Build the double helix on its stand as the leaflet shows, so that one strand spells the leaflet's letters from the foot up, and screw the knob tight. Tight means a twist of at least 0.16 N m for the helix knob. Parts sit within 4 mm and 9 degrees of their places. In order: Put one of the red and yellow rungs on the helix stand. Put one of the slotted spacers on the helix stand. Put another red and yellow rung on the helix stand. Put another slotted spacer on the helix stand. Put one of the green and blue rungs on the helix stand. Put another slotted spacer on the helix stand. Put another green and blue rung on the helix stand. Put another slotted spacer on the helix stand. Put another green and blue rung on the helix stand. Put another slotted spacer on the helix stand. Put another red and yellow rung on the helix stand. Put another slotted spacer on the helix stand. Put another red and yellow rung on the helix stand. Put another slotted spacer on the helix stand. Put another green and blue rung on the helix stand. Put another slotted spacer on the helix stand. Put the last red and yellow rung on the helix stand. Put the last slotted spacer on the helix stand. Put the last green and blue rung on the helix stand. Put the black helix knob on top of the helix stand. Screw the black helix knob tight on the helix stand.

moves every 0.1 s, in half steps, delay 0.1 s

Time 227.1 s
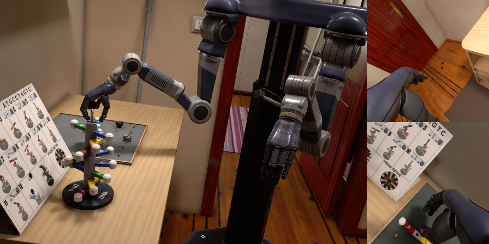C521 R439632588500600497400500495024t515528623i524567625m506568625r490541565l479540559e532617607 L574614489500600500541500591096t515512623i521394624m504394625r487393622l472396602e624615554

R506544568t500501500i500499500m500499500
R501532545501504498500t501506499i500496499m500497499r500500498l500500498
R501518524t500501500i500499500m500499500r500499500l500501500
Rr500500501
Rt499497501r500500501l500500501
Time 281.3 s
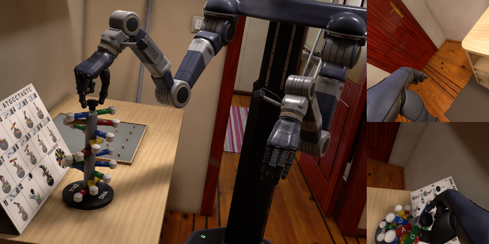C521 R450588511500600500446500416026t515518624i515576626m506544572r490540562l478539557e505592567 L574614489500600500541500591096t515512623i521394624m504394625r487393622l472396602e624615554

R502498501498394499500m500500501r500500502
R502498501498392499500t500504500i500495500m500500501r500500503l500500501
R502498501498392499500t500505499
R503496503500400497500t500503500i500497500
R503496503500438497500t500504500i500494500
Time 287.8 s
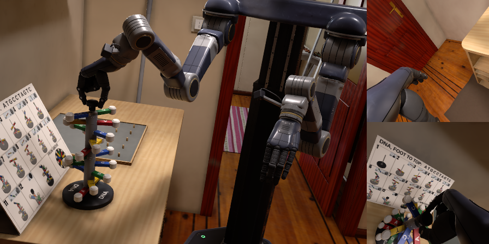C521 R450588511500600500407500536019t514524624i516571625m507545563r490543556l478542551e511582555 L574614489500600500541500591096t515512623i521394624m504394625r487393622l472396602e624616554

R500498503500392500500t501495500m500499506r500498506l501498505
R500498503500394500500i500502500m500500506r500498504l500498504
R500498503500394500500m500500506r500499507
R500500503498394499500m500500505r500499505l501498503
R500500503498394499500m499499505r500499505
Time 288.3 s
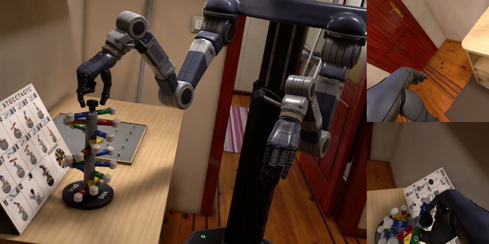C521 R450588511500600501428500431027t515518624i516576625m507544571r490541562l478540555e507592566 L574614489500600500541500591096t515512623i521394624m504394625r487393622l472396602e624615554

R499498502498392499500r500500502
R500498500498392499500r500500501l500500501
R502498501501394498500t500503500i499497500l500501502
R502498501501394498500i500498500
R503498503500398497500t501508499i501492499m500500498r500500498l500501500
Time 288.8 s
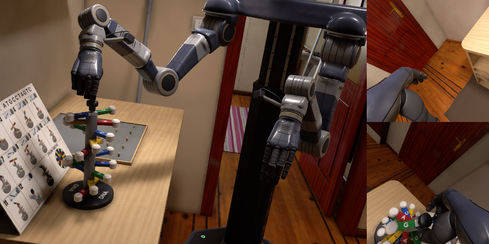C521 R450588510499600500512501401026t515519624i515575625m506543574r490540566l479538558e494584568 L574614489500600500541500591096t515512623i521394624m504394625r487393622l472396602e624615554

R503498503498432499500t500505500i500495500m501500500r500500501l500501501
R503496503498474499500t500501500i500497500r500500501
R503496503500492500500t500506499i500495499m500500499r500500499l500500499
R503498503500500500500t501515497i502487497m500500497r500500497l501500497
R504498501500538500500t501519495i502483495
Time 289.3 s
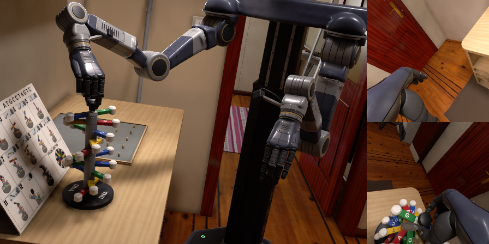C521 R450588511500600500561500421017t515524624i516568625m506543573r490540565l479539559e485571568 L574614489500600500541500591096t515512623i521394624m504394625r487393622l472396602e624616554

R504498501500580500500m500500497r500500497l501501497
R504498501500600500500t503521495i502482495m500500497r500500497
R504498501500606500500m500500497l500500498
R504498501502608501500m500500497r500500497l500500498
R504500501502610501500m500500497l500500498
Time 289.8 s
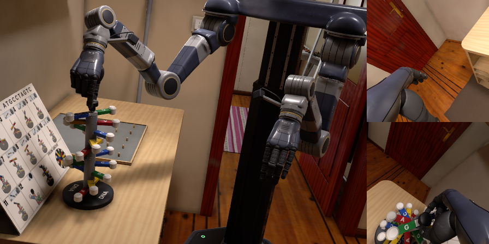C521 R450588511500600500484500401014t513526624i516567625m507543568r490540561l479540555e496586569 L574614489500600500541500591096t515512623i521394624m504394625r487393622l472396602e624615554

R506500499500610500500
R506500499500608500500t505520494m500500497r500501497l500501498
R506500499502608501500
R506500499502608501500
R504500498502608501500t506519494m500501499r499501499l500501499
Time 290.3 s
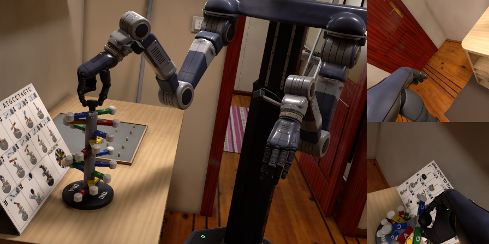C521 R450588511501600499407500464014t513527624i516567625m507543564r490541557l479541552e507592566 L574614489500600500541500591096t515512623i521394624m504394625r487393622l472396602e624615554

R504500498503608500500
R504500498503608500500
R504500498502606501500t505516496i501484495m500501499r500501499
R504498498502572501500t502507499i500493499
R504498498502528501500t499499500i501500500m500499500r500499500
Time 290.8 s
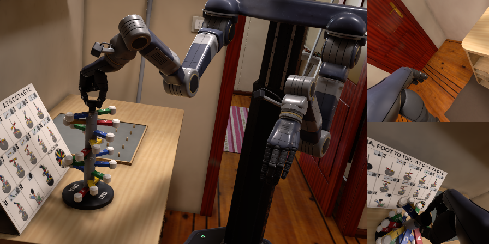C521 R450588511500600500419500558015t514527624i516568625m506545563r490542556l478542551e510578553 L574614489500600500541500591096t515512623i521394624m504394625r487393622l472396602e624615554

R503500500500472500500t499498500i501501500m500499501r500499501
R502500501500422500500t500496500i501502500
R503498503500398500500t500495500i500503500
R502498504500394500500t501494500i500505500m500500504r500500503l500499503
R500498503500392500500i499505500m500500506r500499504
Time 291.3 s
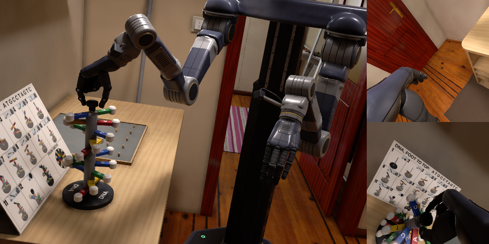C521 R450588511500600500402500518020t513523624i516572626m506544564r490541557l478542551e511585558 L574614489500600500541500591096t515512623i521394624m504394625r487393622l472396602e624616554

R499498502500392500500i499502500m500499507l501498506
R499500502500394500500t501498501m500500506r500499505l500499503
R500500503500394500500m500500505r500500504l500500503
R502498501500394500500l500500502
R500498500498394499500t501500500r500500502
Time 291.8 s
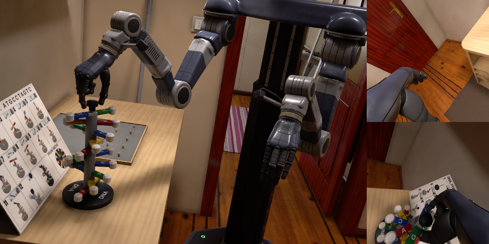C521 R450589511499600501442500418026t514518625i515575626m506544573r490540564l478540557e505592567 L574614489500600500541500591096t515512623i521394624m504394625r487393622l472396602e624615554

R500498500500394497500r500500502
R502498501500392497500t501504500i500497500l501499502
R502498501498392499500t500505499i500496499l501499501
R503498503498396499500t500502500i500498500
R503498503501430498500t500505500i500495500
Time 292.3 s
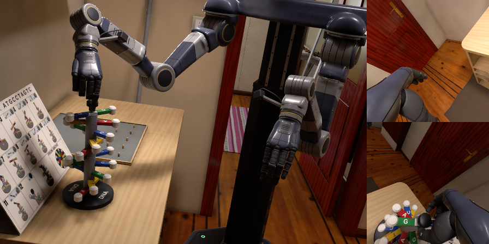C521 R450589510500600500540500408021t515521624i515572625m506544574r490540566l479539559e490580569 L574614489500600500541500591096t515512623i521394624m504394625r487393622l472396602e624615554

R503496503500470500500t500499500
Ri500495500
R503498503i500495500
Rt500502500i500499500
Rt501510498i501492498m500500499r500500499l500500499
Rt501518496i502485495m500500497r500500497l500500498
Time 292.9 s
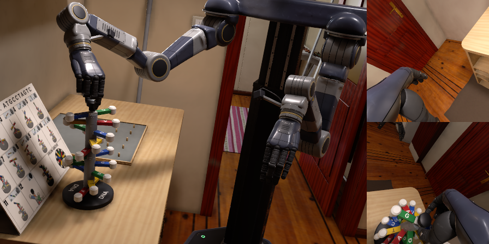C521 R450588510500600500560500420019t515521624i515567626m507544574r490540566l479539559e486572568 L574614489500600500541500591096t515512623i521394624m504394625r487393622l472396602e624615554

R503498503500502500500t502522494i503480493l501500497
R503498503500536500500t501520495m500500497r500500497
R503498503500578500500t502520495i503480494m500500497r500500497l501501497
R503498503500600500500m500500497r500500497
R503498503500606500500m500500497r500500497l500500498e559562498
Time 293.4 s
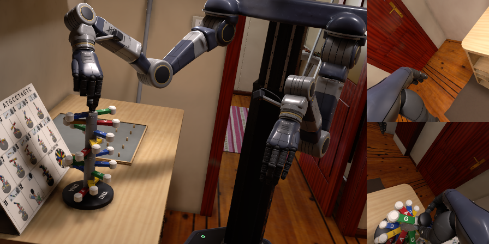C521 R450589510500600500543500410015t514525624i516566625m507544571r490540563l479539556e490579569 L574614489500600500541500591096t515512623i521394624m504394625r487393622l472396602e624615554

R504498501500606500500i502480493m500500497r500500497l500500498
R504498501502608501500
R506500502502608501500t505520495m500500497r500501498l500501498
R506500502502606501500
R506498499501606498500
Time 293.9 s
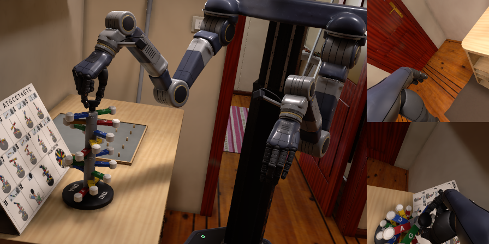C521 R450588511500600499437500423015t513525624i516566625m507544566r490540558l479540553e505592568 L574614489500600500541500591096t515512623i521394624m504394625r487393622l472396602e624615554

R506500499503608500500m500501498r500501499l500501499
R507500498502608501500
R507500498502608501500
R507500498503608500500t505519494i503480493r499501499l500501499
R507498498503604500500t504517496i502483495
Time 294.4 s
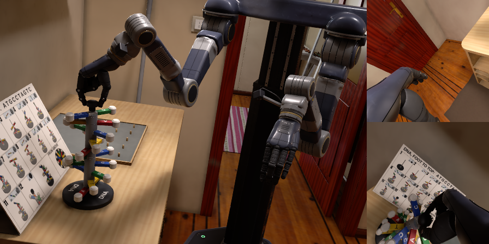C521 R450589511500600499401500515015t514526624i516566625m507545563r491541557l478541551e511586558 L574614489500600500541500591096t515512623i521394624m504394625r487393622l472396602e624615554

R505498497503570500500t502507498i501493498r500501500
Rt500499500i499500500r501499501l500499501
R504498498501470498500t500497500i500501500
R503500500501422498500t501496500i501502500
R503500503500398500500t500495500i501502500
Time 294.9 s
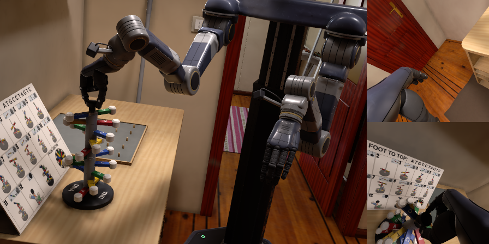C521 R450588511500600500416500554017t514525624i515570626m507545563r491541557l478541551e511577552 L574614489500600500541500591096t515512623i521394624m504394625r487393622l472396602e624615554

R503498503500392500500t501494500i501505499m500499504r500499502l501499502
R500498503500392500500i500505500m500498507r499501504l501499504
R500498503500394500500m500498508r499500505l500499503
R499498502500394500500i499501500m500500506r499499504l501498503
R499498502498394499500m500501505r500498503l500499504
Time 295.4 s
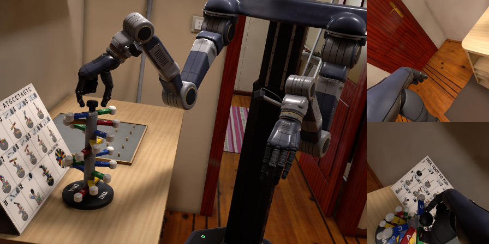C521 R450589511500600500410500457026t515518624i516576625m507543569r490541561l479540555e510592564 L574614489500600500541500591096t515512623i521394624m504394625r487393622l472396602e624615554

R502498501498394499500r500500502
R502498501498394499500r500500502l500501503
R500498500500392497500
R502498501501392498500t500502500i500498500r500500502
R502498501498394499500
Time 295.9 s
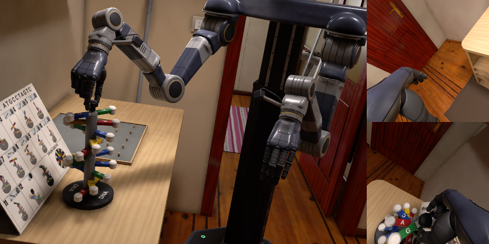C521 R450589510500600500490500401027t515518624i515575625m507544574r490540565l479539559e497587568 L574614489500600500541500591096t515512623i521394624m504394625r487393622l472396602e624615554

R502498501498396499500t501508499i501492499m500500498r500501499l500500499
R503496503498428499500t500504500i500495500m499500500r500501500l500499500
R505496504498470499500t500507501i500493501
R503496503500492500500t500504500i500496500m499500500r499500500l501500500
Rt501512497i502489497m500500497r500500497l501501498
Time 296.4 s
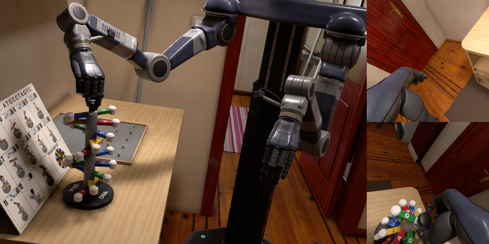C521 R450589510500600500559500419019t515523624i515569625m506544573r490540565l478539559e486572568 L574614489500600500541500591096t515512623i521394624m504394625r487393622l472396602e624615554

R503500500500534500500t502518495i503484494
R504500501500576500500t501517495m501500497l501500497
R503498503500598500500t502521494i502482494m500500497r500500497l501500498
R503498503500606500500m500500497l500500498
R504498501500608500500m500500497r500500497l500500498
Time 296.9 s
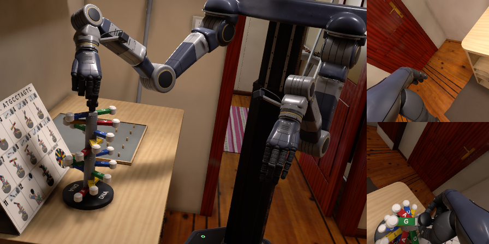C521 R450589511500600500517500401014t514525624i517566624m506544570r490540562l479539556e493583569 L574614489500600500541500591096t515512623i521394624m504394625r487393622l472396602e624615554

R504498501502608501500t504520495m500500497r500500497l500500498
R504498501502608501500
R504498501500608500500t505520495m500500497r500501497l500501498
R506498499500608500500
R506498499502608501500
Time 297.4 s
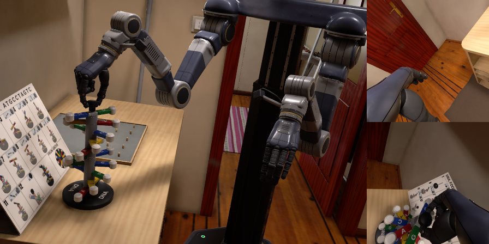C521 R450589511501600500431500428014t513526624i516567625m506544566r490540559l479540554e506593567 L574614489500600500541500591096t515512623i521394624m504394625r487393622l472396602e624615554

R506498499502608501500t506520494m500501498r499501499l500501498
R506498499502608501500
R506498499502608501500
R505498497503608500500t504517495i501483495r500501499
R504498498503578500500t502508498i501492498
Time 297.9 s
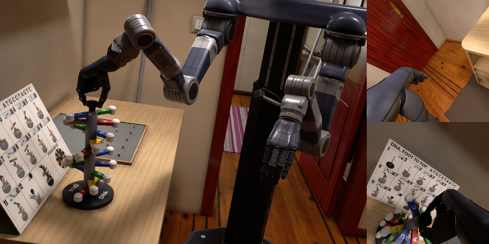C521 R450589511500600499406500533014t515526624i516567625m506545563r490542557l478541551e511583556 L574614489500600500541500591096t515512623i521394624m504394625r487393622l472396602e624615554

R504498498502532501500t500499500i501500500r500499500
R503498500500476500500t499498500i501501500r500499501l500500501
R502498501500424500500t500496500i501502500
R502498501500398500500t500495500i500502500
R503498503500394500500t500494500i500504500m500499504r500500502l500500501
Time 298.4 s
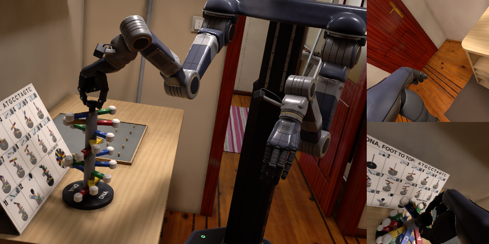C521 R450589511500600500408500539018t514525624i516571625m506545562r490541557l478541551e511581555 L574614489500600500541500591096t515512623i521394624m504394625r487393622l472396602e624615554

R502498504500394500500i499505500m500499506r500500504l501497503
R500500503500394500500i499503500r500499503l501497504
R499500502500394500500t501498501m500500506r500499506
R499498502500394500500m500500506l500501504
R500498503500394500500m500500505r500500504
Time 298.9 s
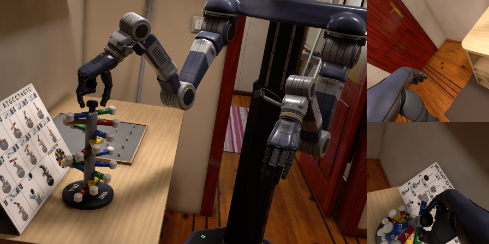C521 R450589511500600500419500442026t514519624i515575625m506544569r490540561l478538555e508593566 L574614489500600500541500591096t515512623i521394624m504394625r487393622l472396602e624615554

R502498501498392499500m500500503r500500502l500501503
R500498500500392497500r500500502
R500500500500394497500t500502500i500499500r500500501
R502498501498394499500t500503499
R503498503500394500500t500509498i500493499m500500499r500500499l501500499
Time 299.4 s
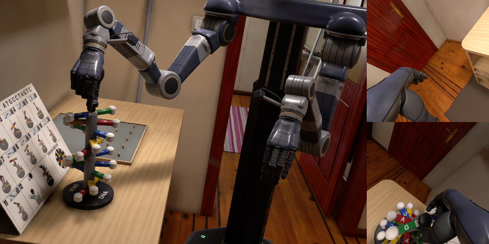C521 R450589510499600500498500400026t515518625i515575625m506543574r490540566l478539559e494584569 L574614489500600500541500591096t515512623i521394624m504394625r487393622l472396602e624615554

R503496503500424500500t500505500i500496500m500500501r500500501l501500501
R503496503498468499500t500508500i500490500r500500501
R504498501498492499500t500503500i500497500m500501500r500500499l500499500
Rt500511497i501490497m500500497r500500497l500500497
Rt501518495i502485495
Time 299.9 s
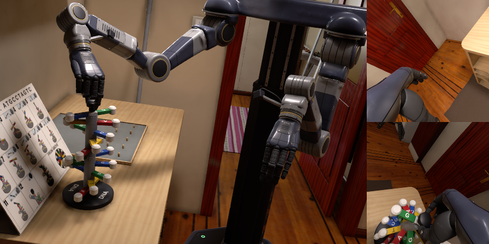C521 R450589511500600500560500420016t515524624i515568625m506543574r490540566l479539560e486572568 L574614489500600500541500591096t515512623i521394624m504394625r487393622l472396602e624615554

Rm500500497r500500497l501501497
Rt502521494i503483495m500500497r500500497l501501498
R504498501502530501500m500500497l501501498
R504498501502574501500m500500497r500500497l500500498
R504498501500600500500m500500497l500500498
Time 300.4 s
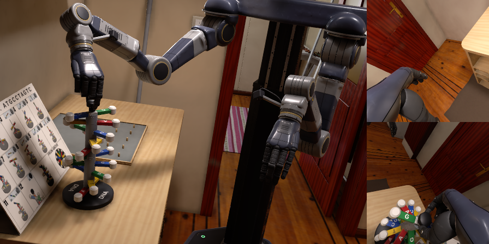C521 R450589511500600500545501411014t515525624i517566624m506544569r490540561l479540555e487575568 L574614489500600500541500591096t515512623i521394624m504394625r487393622l472396602e624615554

R503498503500608500500
R504498501500608500500m500500497r500501497l500501498
R504498501500608500500e557540491
R504498501500608500500t506521494i501483495m500500497l500501498
R504498501502608501500
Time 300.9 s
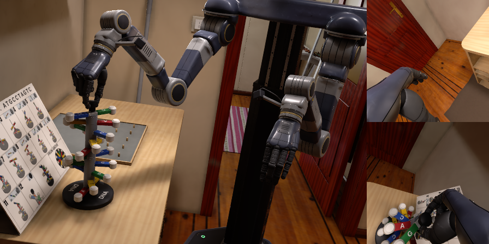C521 R450589511501600500456500410014t513526624i517566624m506544565r490541558l478541552e502591568 L574614489500600500541500591096t515512623i521394624m504394625r487393622l472396602e624616554

R506498499502608501500m500501498r500501499l500501499
R506498499500610503500
R506498499502610501500
R506498499502608501500t505519495r499501499
R504498498502608501500
